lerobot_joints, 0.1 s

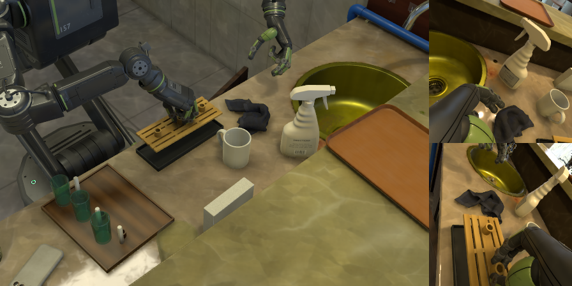R joints 79 26 -77 101 -114 66 -153, 491 20 88, -1 0 -100, 67 74 -1, 10, tips 15 34 124, 24 59 125, 6 60 125, -10 43 56, -22 42 51. L joints 52 69 -43 93 101 -56 49, 533 302 142, 0 -81 -59, -94 -20 28, 64, tips 15 -7 124, 24 -86 125, 6 -86 125, -10 -40 66, -21 -39 60. Torso joints 259. Base. Camera 1336 -747 1153, -48 51 -71, 71 70 2
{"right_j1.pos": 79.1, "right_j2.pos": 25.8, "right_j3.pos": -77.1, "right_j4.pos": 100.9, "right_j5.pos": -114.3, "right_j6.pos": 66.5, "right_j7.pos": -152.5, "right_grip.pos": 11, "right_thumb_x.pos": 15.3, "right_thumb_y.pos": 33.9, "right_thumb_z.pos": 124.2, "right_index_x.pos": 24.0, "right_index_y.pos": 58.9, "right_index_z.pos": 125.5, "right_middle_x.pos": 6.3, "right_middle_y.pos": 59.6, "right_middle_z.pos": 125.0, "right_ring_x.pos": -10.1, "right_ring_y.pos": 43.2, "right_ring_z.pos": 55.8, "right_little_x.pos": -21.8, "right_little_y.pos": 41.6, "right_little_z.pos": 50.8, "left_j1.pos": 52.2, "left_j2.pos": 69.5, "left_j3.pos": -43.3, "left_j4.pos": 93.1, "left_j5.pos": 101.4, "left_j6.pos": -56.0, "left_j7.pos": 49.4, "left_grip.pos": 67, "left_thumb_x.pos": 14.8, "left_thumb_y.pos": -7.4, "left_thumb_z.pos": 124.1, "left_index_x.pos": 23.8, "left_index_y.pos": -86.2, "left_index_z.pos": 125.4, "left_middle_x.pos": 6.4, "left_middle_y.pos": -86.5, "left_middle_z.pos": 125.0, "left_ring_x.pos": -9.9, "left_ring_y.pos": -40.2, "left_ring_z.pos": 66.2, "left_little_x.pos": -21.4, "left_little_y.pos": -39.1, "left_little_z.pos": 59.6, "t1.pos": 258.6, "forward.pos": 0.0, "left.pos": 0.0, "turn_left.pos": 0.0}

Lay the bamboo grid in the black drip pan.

{"right_j1.pos": 78.1, "right_j2.pos": 26.0, "right_j3.pos": -77.6, "right_j4.pos": 101.1, "right_j5.pos": -115.5, "right_j6.pos": 65.6, "right_j7.pos": -152.1, "right_grip.pos": 0, "right_thumb_x.pos": 15.7, "right_thumb_y.pos": 50.8, "right_thumb_z.pos": 118.2, "right_index_x.pos": 22.1, "right_index_y.pos": 50.4, "right_index_z.pos": 122.4, "right_middle_x.pos": 5.9, "right_middle_y.pos": 51.4, "right_middle_z.pos": 121.2, "right_ring_x.pos": -10.6, "right_ring_y.pos": 43.0, "right_ring_z.pos": 55.4, "right_little_x.pos": -21.4, "right_little_y.pos": 41.6, "right_little_z.pos": 50.8, "left_j1.pos": 52.2, "left_j2.pos": 69.5, "left_j3.pos": -43.3, "left_j4.pos": 93.1, "left_j5.pos": 101.5, "left_j6.pos": -55.9, "left_j7.pos": 49.4, "left_grip.pos": 67, "left_thumb_x.pos": 14.8, "left_thumb_y.pos": -7.7, "left_thumb_z.pos": 124.0, "left_index_x.pos": 23.8, "left_index_y.pos": -86.4, "left_index_z.pos": 125.4, "left_middle_x.pos": 6.3, "left_middle_y.pos": -85.8, "left_middle_z.pos": 125.0, "left_ring_x.pos": -10.0, "left_ring_y.pos": -40.8, "left_ring_z.pos": 65.8, "left_little_x.pos": -20.9, "left_little_y.pos": -39.1, "left_little_z.pos": 58.9, "t1.pos": 258.6, "forward.pos": 0.0, "left.pos": 0.0, "turn_left.pos": 0.0}
